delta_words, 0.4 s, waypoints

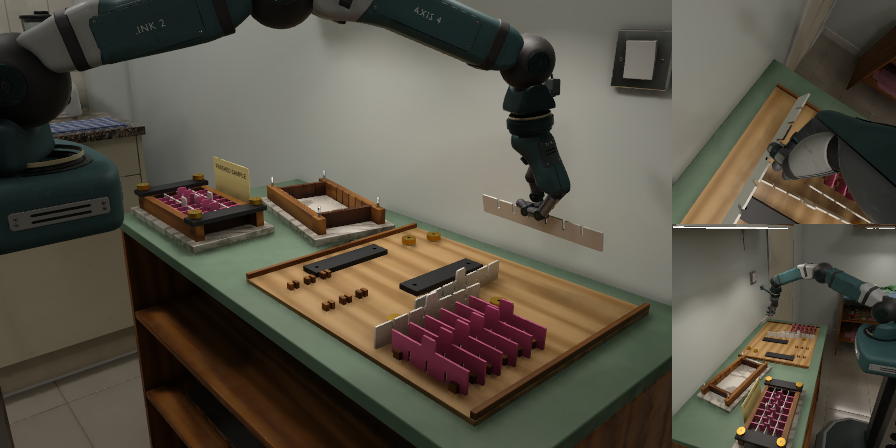R 302 288 896, -16 82 55, 49 55 -68, 0, tips 35 59 115, 19 44 118, 5 40 110. Base. Camera 1254, 0 33 94, 100 1 0

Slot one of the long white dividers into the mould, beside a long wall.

R left 74 up 2 away 95 cw 2 tipleft 5t495505498i500497498m500500500
